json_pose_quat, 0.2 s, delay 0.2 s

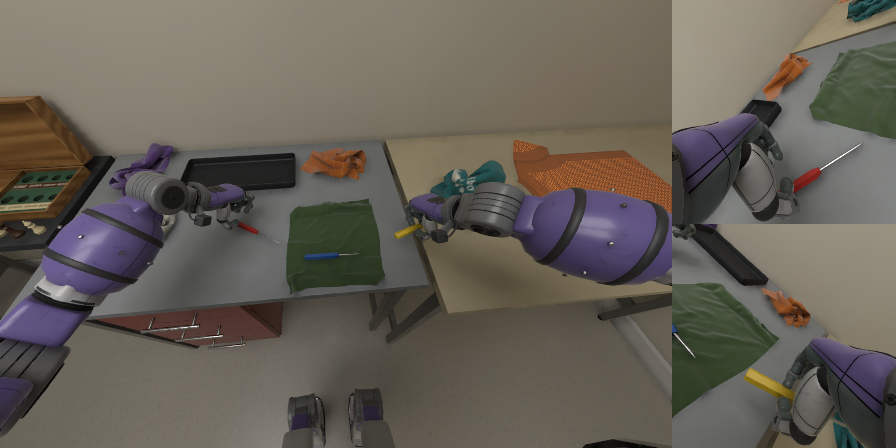R 437 -229 873, 0 -1 -100, 97 25 0, 4, tips 17 32 107, 19 58 107, 6 44 65, -10 42 57. L 525 217 853, 0 0 -100, -85 53 0, 15, tips 18 -26 107, 17 -68 108, 6 -44 74, -10 -40 66. Base. Head -5 55. Camera 142 -6 1342, 57 -5 -82, -9 -100 0
{"right": {"position": [0.437, -0.229, 0.873], "rotation": [0.003, 0.610, 0.792, -0.001], "gripper": 0.004, "thumb": [0.017, 0.032, 0.107], "index": [0.019, 0.058, 0.107], "middle": [0.006, 0.044, 0.065], "ring": [-0.010, 0.042, 0.057]}, "left": {"position": [0.525, 0.217, 0.853], "rotation": [0.001, -0.486, 0.874, -0.001], "gripper": 0.015, "thumb": [0.018, -0.026, 0.107], "index": [0.017, -0.068, 0.108], "middle": [0.006, -0.044, 0.074], "ring": [-0.010, -0.040, 0.066]}, "base": [0.000, 0.000, 0.000], "head": [-0.086, 0.958]}

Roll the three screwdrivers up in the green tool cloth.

{"right": {"position": [0.436, -0.193, 0.870], "rotation": [0.002, 0.630, 0.777, 0.000], "gripper": 0.000, "thumb": [0.017, 0.036, 0.105], "index": [0.019, 0.054, 0.105], "middle": [0.006, 0.045, 0.065]}, "left": {"position": [0.523, 0.215, 0.848], "middle": [0.006, -0.044, 0.075], "ring": [-0.010, -0.040, 0.065]}}
